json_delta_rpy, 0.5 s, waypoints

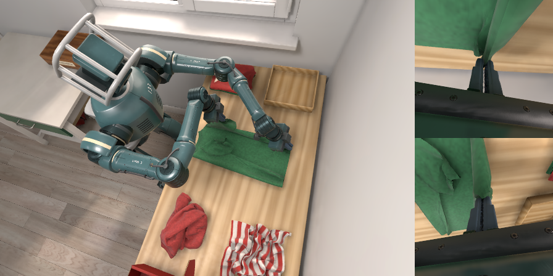R 391 109 133, 32 17 -93, -22 97 10, 2. L 696 96 46, 55 9 -83, 3 99 12, 5. Base. Camera 634 -365 1045, -27 36 -89, 93 34 -14

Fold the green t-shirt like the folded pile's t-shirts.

{"right": {"position": {"x": -0.2, "y": -31.1, "z": -20.0}, "rotation": {"roll": 6.9, "pitch": 3.8, "yaw": -7.0}, "grip": 0.00}, "left": {"position": {"x": 0.3, "y": -6.6, "z": -3.7}, "rotation": {"roll": 4.4, "pitch": -1.1, "yaw": -0.6}, "grip": 0.06}, "base": {"forward": -0.2, "left": 0.3, "turn_left": 0.1}}
